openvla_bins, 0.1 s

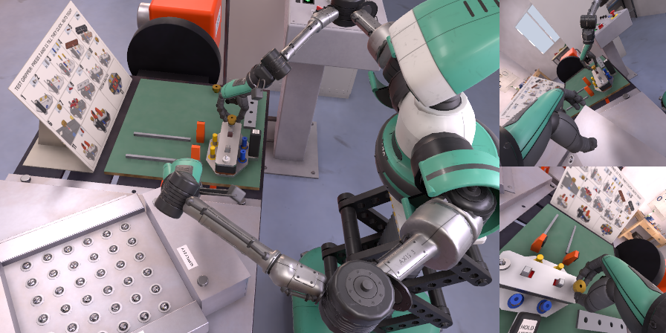R -50 -139 1310, -6 69 72, -96 -25 16, 16, tips 14 30 124, 24 63 125, 6 60 124, -10 40 62, -21 39 56. L -123 58 994, -8 51 85, 1 86 -51, 67, tips 15 -6 125, 24 -88 126, 6 -88 125, -10 -40 66, -21 -39 59. Base. Camera 951, 7 -68 -73

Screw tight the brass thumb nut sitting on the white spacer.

128 128 128 126 142 143 4 128 130 126 127 127 127 128 128 128 128 128 127 128 128 128 128 128 128 128 128 128 180 128 128 128 128 128 128 128 128 128 128 128 128 128 128 128 128 128 128
